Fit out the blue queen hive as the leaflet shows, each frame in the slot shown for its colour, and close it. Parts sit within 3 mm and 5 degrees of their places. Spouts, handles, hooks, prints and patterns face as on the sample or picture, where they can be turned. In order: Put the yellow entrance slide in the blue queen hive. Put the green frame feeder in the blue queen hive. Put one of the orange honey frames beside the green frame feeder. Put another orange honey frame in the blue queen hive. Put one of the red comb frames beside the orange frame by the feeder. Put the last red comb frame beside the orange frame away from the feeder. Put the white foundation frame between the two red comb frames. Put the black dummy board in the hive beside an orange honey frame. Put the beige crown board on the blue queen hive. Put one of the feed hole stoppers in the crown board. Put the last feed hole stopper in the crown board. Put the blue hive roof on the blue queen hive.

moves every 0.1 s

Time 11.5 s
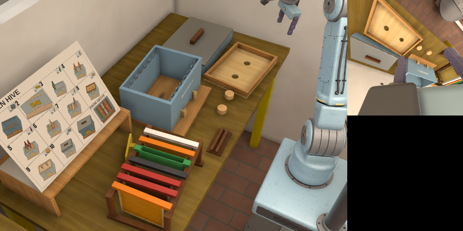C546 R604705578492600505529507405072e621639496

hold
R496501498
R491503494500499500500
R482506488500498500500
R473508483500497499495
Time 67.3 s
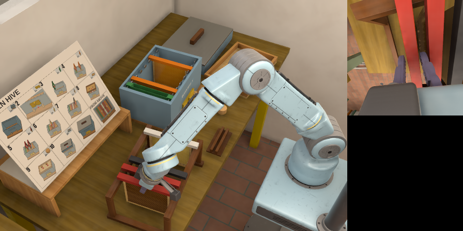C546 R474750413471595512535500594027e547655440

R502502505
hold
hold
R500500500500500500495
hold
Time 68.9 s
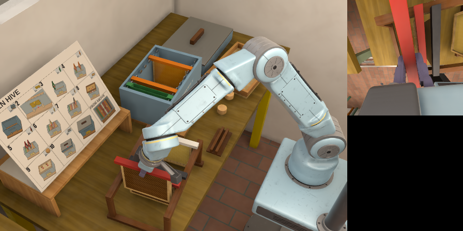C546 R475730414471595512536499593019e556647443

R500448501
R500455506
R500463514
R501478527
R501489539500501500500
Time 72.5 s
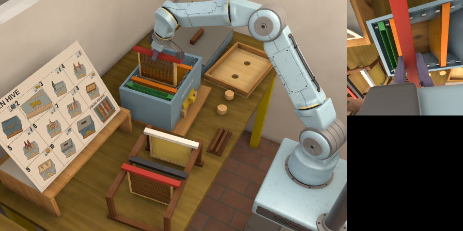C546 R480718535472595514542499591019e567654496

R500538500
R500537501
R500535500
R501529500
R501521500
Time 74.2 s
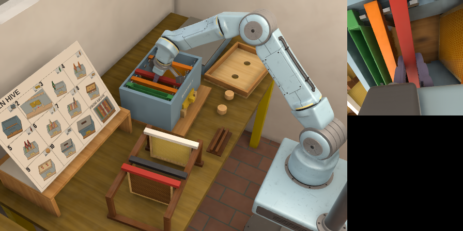C546 R480744535472595513541500591019e563660501

R501505500500500500500
R500505500
R500505500
R500504500
hold
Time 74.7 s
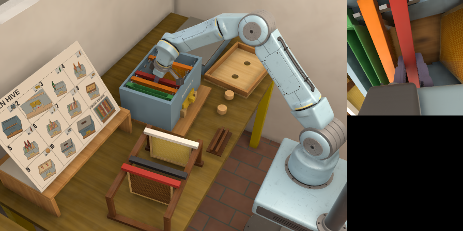C546 R480747535472595513541500591019e562661501

hold
R500500500500500500510
R500500500500500500506
hold
hold
hold
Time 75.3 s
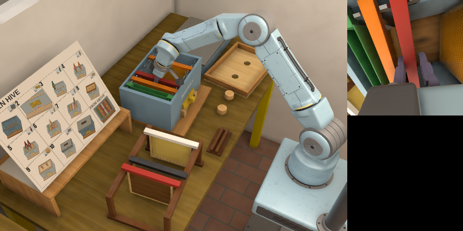C546 R480747535472595513541500591026e562661501

hold
R500493499
R499485498
R499475498
R500469496
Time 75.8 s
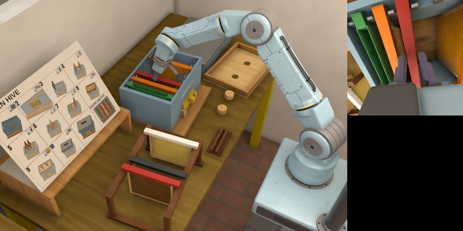C546 R480741535472595513541500591026e563659500

R500472486
R500481474
R499490462500499500500
R499495452
R500498447e502486476
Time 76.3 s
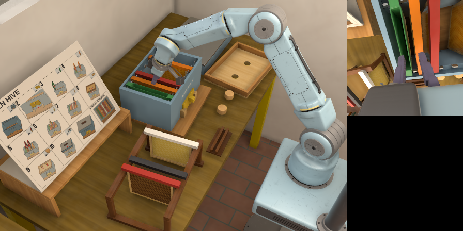C546 R480731515471595513541500591026e566651489

R500499446500499499500
R500498447
R499498446500499500500
R500498447500499500500
R500498446
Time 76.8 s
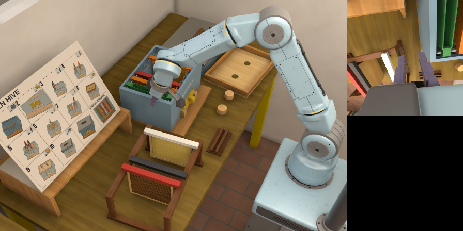C546 R480730486471595513540499592026e566644475

R499498446500499500500
R499498446500498500503
R500499446
R500499447
R500498447
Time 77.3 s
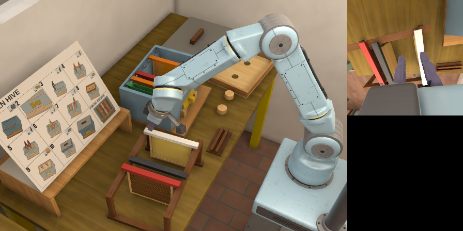C546 R479729456471595513538499593029e565642460

R500498446500499500500
R500498445
R499498448500499500500
R499499453e493504484
R500499460499499500500e493504487
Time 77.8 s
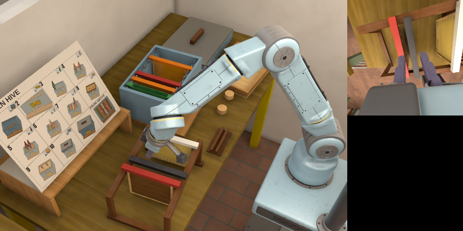C546 R479729430471595512537499593029e562643448

R500499472
R500500482
R500500492
hold
hold
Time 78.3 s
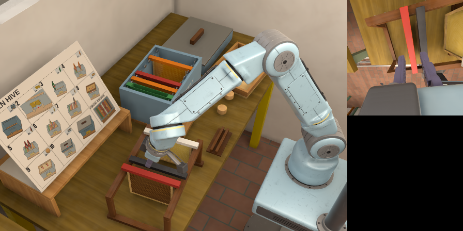C546 R479728421471595511536500593029e561644444

hold
R499507500
R498515500
R497526500501500499500
R497533500
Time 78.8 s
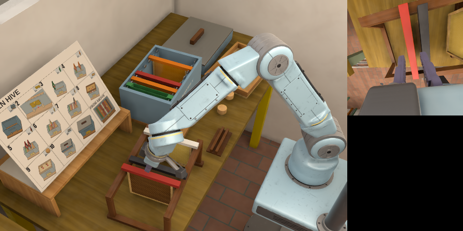C546 R478735422471595512536499593029e558646444

R496536500
R496534501
R498526501
R499517501500500500492
R501507503
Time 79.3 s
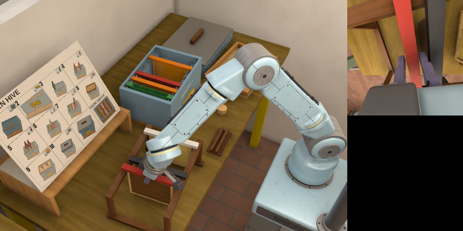C546 R477751422472595512536499593022e550652441

R501502504
R501500503
hold
R500499501500500500495
hold
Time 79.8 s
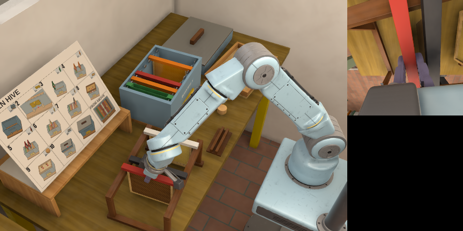C546 R477751423472595512536499593020e550652442

R500500500500500500494
hold
hold
hold
R499492500
R499484501
